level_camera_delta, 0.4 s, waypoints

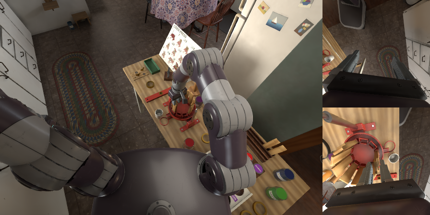R 92 753 477, 0 100 0, -86 0 -50, 24. L -437 591 199, 0 100 0, -100 0 0, 94. Base. Camera 962, 0 87 50, 100 0 0

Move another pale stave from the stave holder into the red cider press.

R537426486500500500504 L500500499 B500500500
